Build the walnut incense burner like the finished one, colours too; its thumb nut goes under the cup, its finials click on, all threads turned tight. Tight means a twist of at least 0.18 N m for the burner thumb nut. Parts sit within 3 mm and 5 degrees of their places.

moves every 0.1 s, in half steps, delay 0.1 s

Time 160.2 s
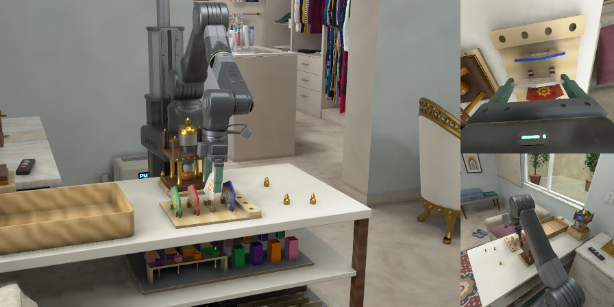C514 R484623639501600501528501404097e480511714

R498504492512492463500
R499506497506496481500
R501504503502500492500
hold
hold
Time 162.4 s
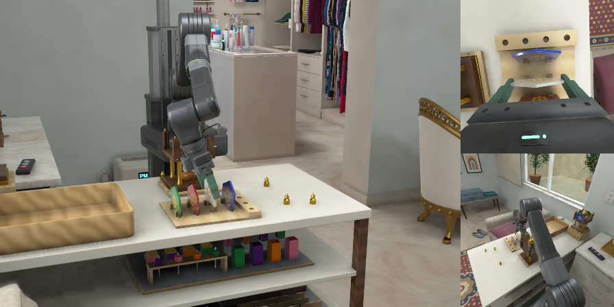C514 R484627636531594511534500406097e470518707

R501514503
R501512503
R501508503
R501502503500498500500
hold
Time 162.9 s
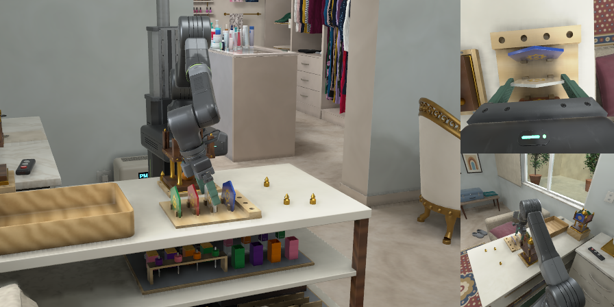C514 R484630636531594511534500406097e470520706

hold
R501500503500500500512
hold
hold
hold
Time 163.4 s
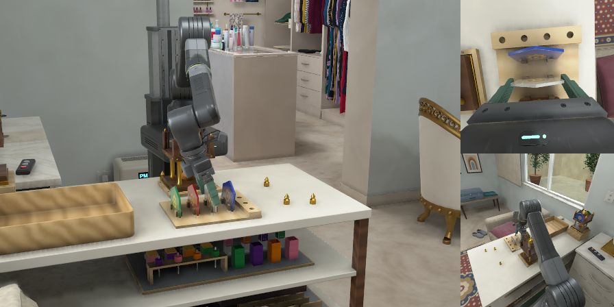C514 R484631636531594512534501406101e470521706

hold
hold
hold
hold
hold
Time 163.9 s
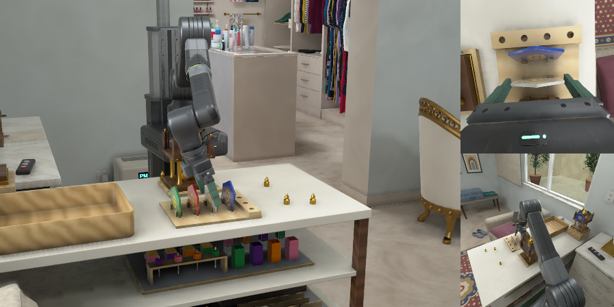C514 R484631636531594512534500406109e470521706

R499478502
R499456502
R501436503
R501428503499504502460
R502442501497522505460
